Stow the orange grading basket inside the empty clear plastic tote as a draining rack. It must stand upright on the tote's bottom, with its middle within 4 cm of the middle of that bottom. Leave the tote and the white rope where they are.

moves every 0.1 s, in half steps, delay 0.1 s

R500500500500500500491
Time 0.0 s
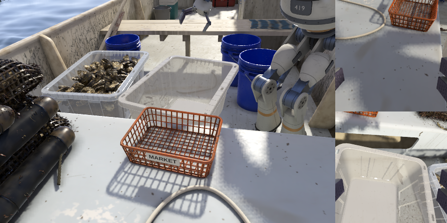C535 R524580551449565444414470542120e604534626 L623582369421561501502500600120e716523410

R494494498501498496500 L499498497
R484484496504494489482 L498496495
R475470482511488481500 L495490490
R470458461517486477488 L493484485
R475454435520490480500 L489480479
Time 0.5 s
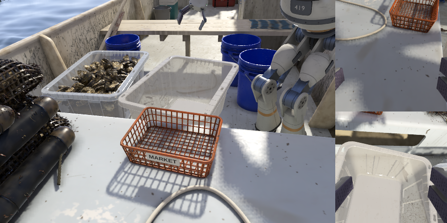C535 R520575548460573445409476535099e596531626 L623580367421561501502501600120e715523410

R483460413521496489491 L484476473
R493466399520500497500 L484472468
R500472396518502503491 L485470467
R508476392515504506500 L484468468
R512482393512506507496 L484470468
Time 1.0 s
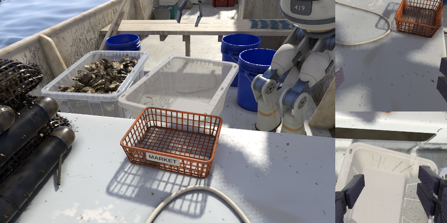C535 R518566524466585459407477529074e563520614 L619573360421561501502500600120e711522406

R515484392510506508500 L484470468
R517486391509506510500 L484470468
R519486392507506509500 L484470468
R518488394505506508500 L484472468
R521490393505504508500 L483472470
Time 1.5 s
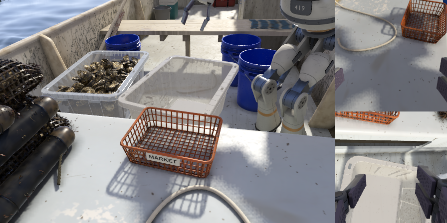C535 R522562496458585470411467532070e539507584 L615565351421561501502500600120e705521401

R521490393504504508500e477484366 L484472468
R521490393502504507500e490490372 L486470469
R521492393500502506500 L484470468
R522492391498502506500 L484470468
R521490393 L484472468
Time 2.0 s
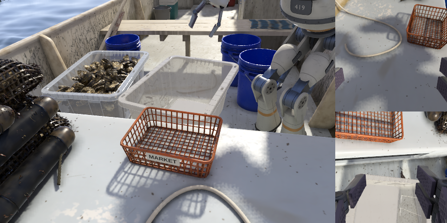C535 R527560468451583475415460534070e535501549 L611558343421561501502500600120e698519397

R521490393 L484470468
R520490394496500500500 L484470468
R521490393492498499500 L484472468
R519488392489496496500 L484472468
R518488389488494493500 L484470468
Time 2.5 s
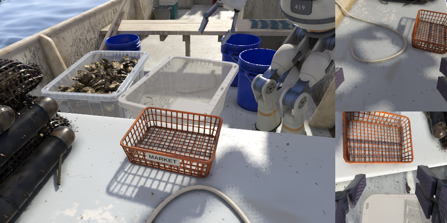C535 R533557439450582473415461536070e542501522 L607550335421561502502500600120e688517392

R518486389485492490500 L484470468
R516484395481492487500 L484474473
R513482396478490483500 L486476475
R509484407480488484500 L490482481
R506486426481488487500 L494488487
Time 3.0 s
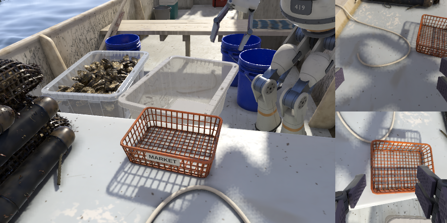C535 R538553412463583459409476535070e554506504 L603543327421561501502500600120e675514389

R503490452485492490500
hold
hold
hold
hold
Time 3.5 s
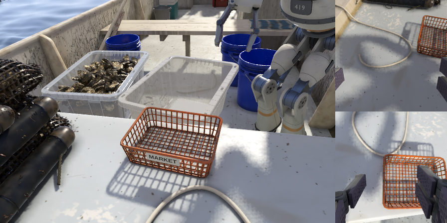C535 R539552404470582451407484532070e559508499 L603542326421561501502500600120e672513389

R498500499
hold
R500504500e500506500 L500504500e498504499
R500512500e498514499 L500512500e498508499
R500522500e496520500 L498520499e498514499
R500530500e494526500 L498530499e500520500
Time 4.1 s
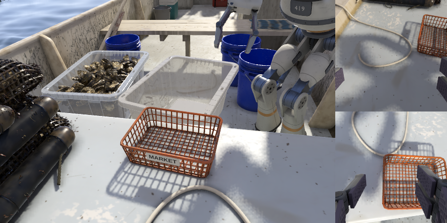C535 R539553403470582451407484532070e559510499 L603544326421561501502500600120e672514389

R498540499501500498500e494532500 L500540500e503524499
R498546499e492536499 L501544498500500500500e504530500
R500544500e491538501 L500544500e503534499
R500538500e489536500 L500538500e503534499
R500544500e489542500 L500544500e505538498
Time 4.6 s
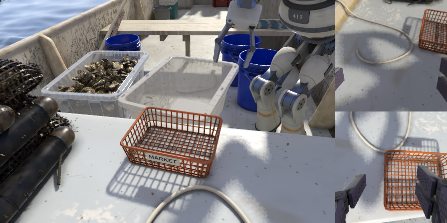C535 R539564403470582452406485532070e557518499 L602555326421561501502500600120e673521388

R498542499e489540500 L500542500e503538497
R498542499e489540500 L500542500501500498500e503540497
R500540500e489538500 L500540500e503538497
R500536500e490532498 L500536500e503532499
R500540500e487536500 L501540498e503536499
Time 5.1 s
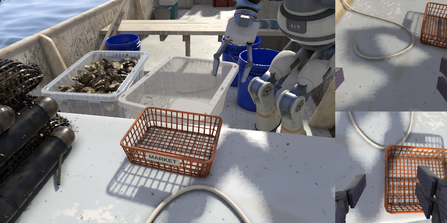C535 R538575403470582451406485532070e554529499 L602565326422562501502500600120e674531388

R500544500e487542500 L500542500e503544497
R500540500e488540498 L500540500e505540498
R498532499e490534498 L500534500e503534499
R500532500e490532498 L500532500e503532499
R500532500e488532498 L498532499e503534499
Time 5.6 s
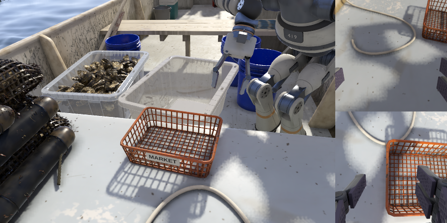C535 R538585403470582452406485532070e551538499 L602576326422562501502500600120e675540387

R500540500e486538497 L500538500e505542498
R500540500e486540497 L500540500e505546498
R500536500e486538497 L500536500e503542499
R500536500e486536497 L499536502e503542497
R498542499e486540497 L500540500e505548498
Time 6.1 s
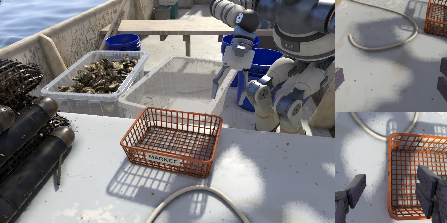C535 R538595403470582451406485532070e548548498 L602585326422562501502500600120e676551387

R500538500e486538497 L500538500e503548497
R500534500e486538497 L500536500e503548497
R500536500e486540497 L500536500e503552497
R500538500e486540497 L500538500e505554498
R500536500e488536498 L500536500e505550498
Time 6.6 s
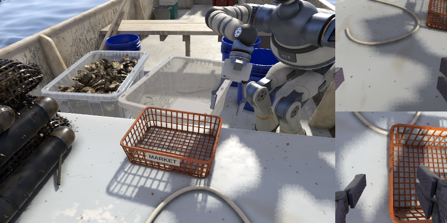C535 R538605403470582451406485532070e544558498 L602595326422562501502500600120e677564386

R500532500e488532498 L500532500499500502500e504544500
R500530500e488530498 L500532500e504544500
R500530500499500502500e488532498 L499528502e503546499
R500524500e490528498 L502524501e501542498
R502514501 L502514501e501524498
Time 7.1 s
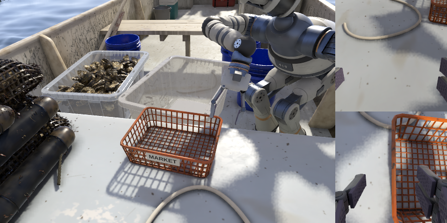C535 R538613403470582451407484532070e541567497 L602604326421561501502501600120e678576385

hold
hold
hold
hold
hold
R491512484500500500492
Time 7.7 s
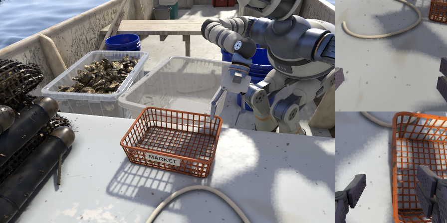C535 R538614403470582451407484532070e540569497 L603605326421561501502501600120e678579385

R482524468500500500485
R474540456
R471550453500498500477
R473554458
R479552471499500502493
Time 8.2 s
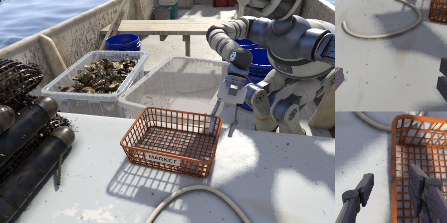C535 R534622395470582452406485531047e546575490 L603605326421561501502501600120e678579385

R484544481
R490534488
R496520494498500499500
R499508497
hold
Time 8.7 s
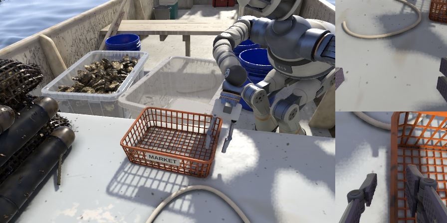C535 R530632390470582451406484531040e551582486 L603605326421561501502501600120e678579385

R500500500500500500460
R500500500
hold
hold
hold
hold
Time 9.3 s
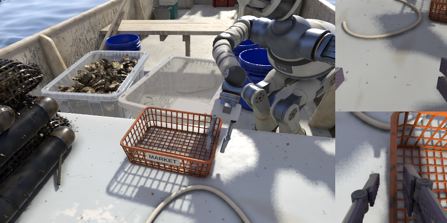C535 R530632390470582451406485531023e551582486 L603605326421561501502501600120e678579385

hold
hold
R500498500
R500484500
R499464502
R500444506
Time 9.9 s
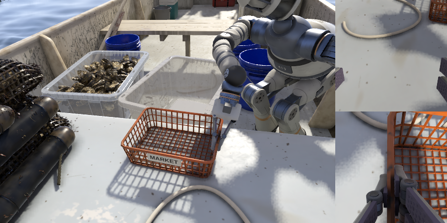C535 R530631390471582451406485531004e551582486 L603605326421561501502500600120e678579385

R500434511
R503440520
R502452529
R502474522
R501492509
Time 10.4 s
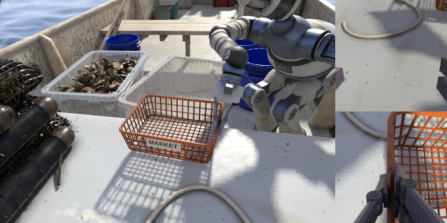C535 R530617394470582451406485532004e547573490 L603605326421561501502500600120e678579385

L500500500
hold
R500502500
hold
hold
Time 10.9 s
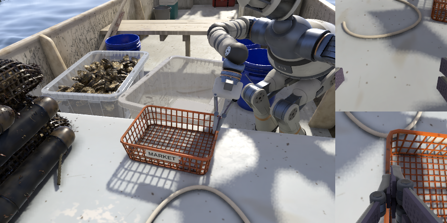C535 R531616396470582451406485531000e546572491 L603605326421561501502501600120e678579385

R500500500500500500540
R500500500500500500540
R500500500500500500540
R500500500500500500540
R500500500500500500540
R500500500500500500540
R500500500500500500540
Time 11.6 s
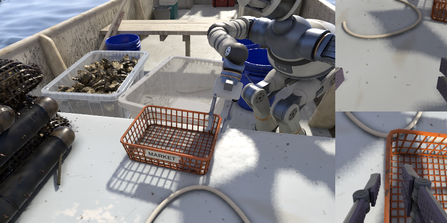C535 R531616396470582451406485531043e546572491 L603605326421561501502501600120e678579385

hold
hold
hold
R500500500500500500490
R498516495
R493538489500502500480
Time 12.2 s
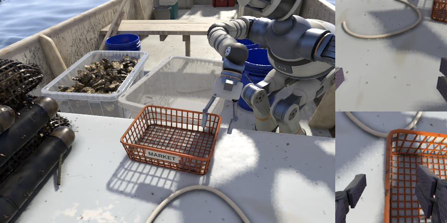C535 R531616396470582451406485531070e546572491 L603605326421561501502501600120e678579385

R493556485500504500500
R491562484499504502470
R493556485
R494544487
R496526492
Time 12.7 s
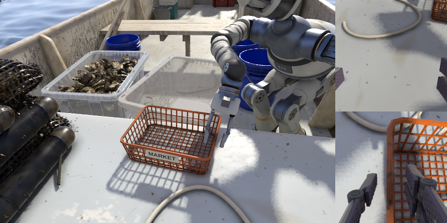C535 R529629392469582452407484533040e549580487 L603605326421561501502501600120e678579385

R497510497
hold
R500500500500500500460
hold
R500500500
hold
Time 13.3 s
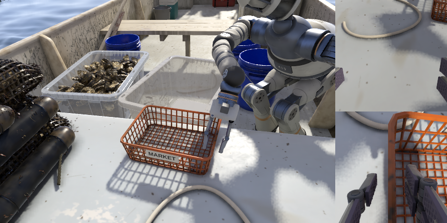C535 R528632391469582452407484533040e551582486 L603605326421561501502501600120e678579385

hold
hold
hold
R500488500
R500472500
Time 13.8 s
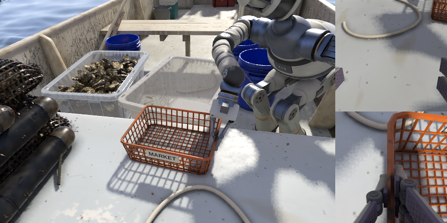C535 R528632391469582452407485533004e551582486 L603605326421561501502501600120e678579385

R500450504
R501434509
R502436518
R503448527
R504468525
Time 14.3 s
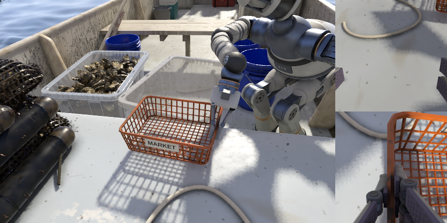C535 R528620393469582452407485534004e549575488 L603605326421561501502500600120e678579385

hold
hold
hold
R500498500501500503500
R499498508
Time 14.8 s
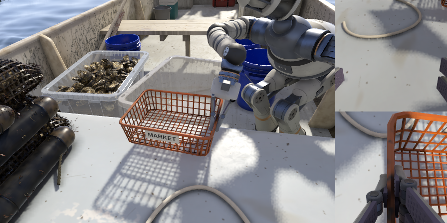C535 R529616396470582451407485533004e545573491 L603605326421561501502500600120e678579385

R503500533501502503500
R503504561501506503500
R502508586501514503500
R498510597504524501500
R491510593504532500500
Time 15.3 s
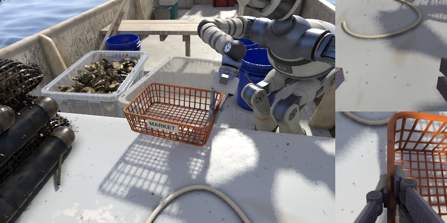C535 R529617410465581453410484541004e537570501 L603605326421561501502500600120e678579385

R486508582504536500500
R481508578502538501500
R477508579501540503500
R474508580504540501500
R473508584504540501500
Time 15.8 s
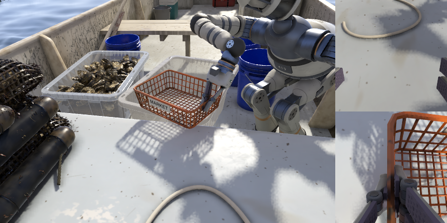C535 R525619431452581467429485569004e530567512 L603605326421561501502500600120e678579385

R472508588504538501500
R471508589504538501500
R468508591504540501500
R466508596504540501500
R465508600504540501500
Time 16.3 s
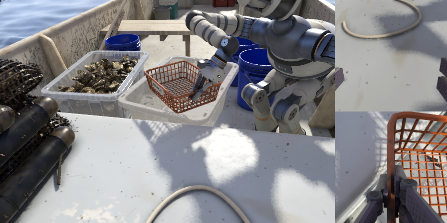C535 R517621454443581486457485589004e525566522 L603605326421561501502500600120e678579385

R463506604504540501500
R463506606504540501500
R463508610504540501500
R465508611504540500500
R465510611504538500500e493514576
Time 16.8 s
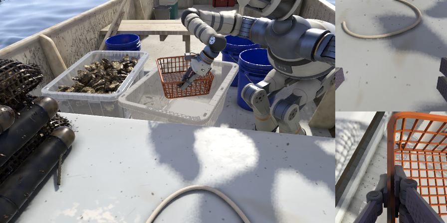C535 R508623481442581506490486598004e521566539 L603605326421561501502500600120e678579385

R464514613504538500500
R468518610504536500500
R468524608504536500500
R468530608504536500500
R471540607503534499500
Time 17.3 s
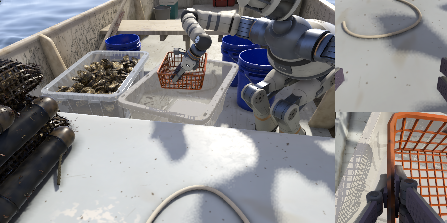C535 R499628509447581524522486596004e521571560 L603605326421561501502500600120e678579385

R475548602502530501500
R482560594504526500500
R488574585504520500500
R494588568504514500500
R499600549
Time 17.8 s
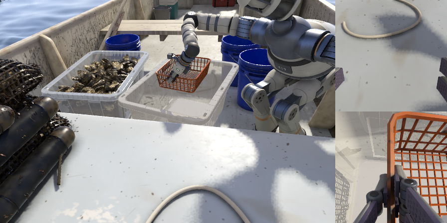C535 R494644533453581535543486589004e526578577 L603605326421561501502500600120e678579385

R502608529
R501610513
R502614505501500496500
R501614503
R502612501
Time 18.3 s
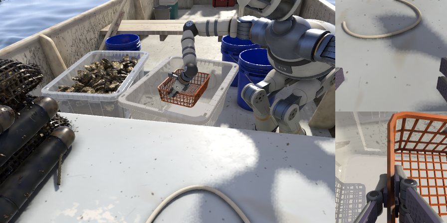C535 R493673539454581537546486588004e525589575 L603605326421561501502501600120e678579385

R501612498
R501614498
R501612498
R503606499
R502600501
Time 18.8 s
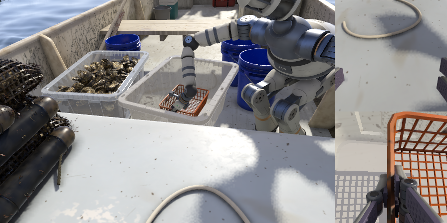C535 R493703539454581537545486588004e524604564 L603605326421561501502501600120e678579385

R503590499
R503578499
R503564499
R503552499
R501540498
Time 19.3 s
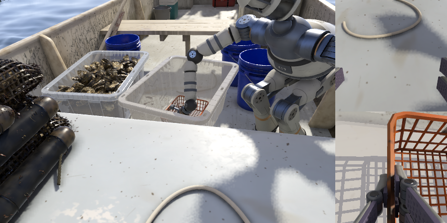C535 R493724539454581537545486588004e528619553 L603605326421561501502501600120e678579385

R501528498
R500514500
R503504499
hold
hold
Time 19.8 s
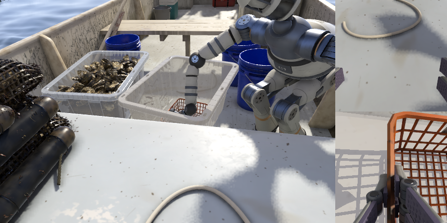C535 R493729539455581537545485588004e531624550 L603605326421561501502501600120e678579385

R499500502501500498534
hold
hold
hold
hold
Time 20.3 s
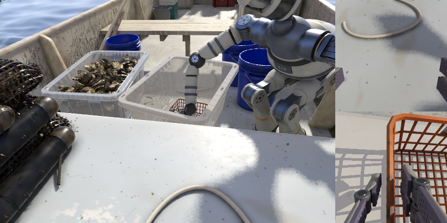C535 R493729539455581537545485588039e531624550 L603605326421561501502501600120e678579385

hold
hold
R504484495
R508464490500500500510
R510438485
R513420483500500500522
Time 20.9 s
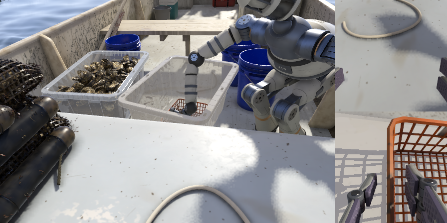C535 R494726538455581537545485588040e529621551 L603605326421561501502501600120e678579385

R511404489
R506396500500502500530
R500394511
R497394518503500499512
R495394524503500499500
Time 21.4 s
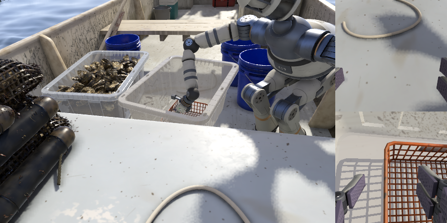C535 R496701537455582536545486588073e524605562 L603605326421561501502501600120e678579385

R493394525502502501513
R493392525
R493394525503500499513
R495396526
R495400524502502501513
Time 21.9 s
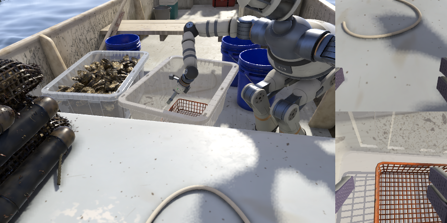C535 R495673543455582537545485588106e527589578 L603605326421561501502500600120e678579385

R495414519502502501500
R494430517
R496454511
hold
hold
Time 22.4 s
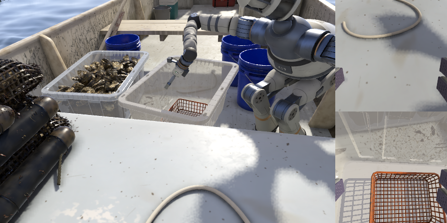C535 R494652547455581537545485588119e532582588 L603605326421561501502501600120e678579385

R500500500
hold
hold
hold
hold
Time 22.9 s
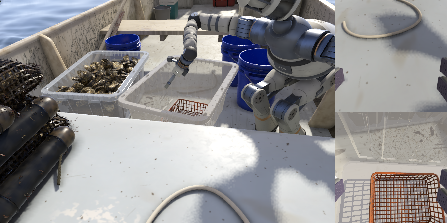C535 R494652547455581537545484588119e532582588 L603605326421561501502501600120e678579385

hold
hold
hold
hold
hold
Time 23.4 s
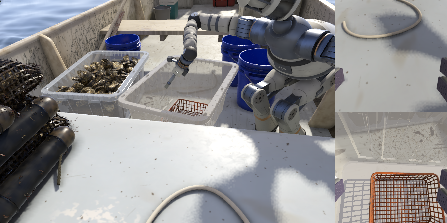C535 R494652547455581538545484588119e532582588 L603605326421561501502501600120e678579385

done
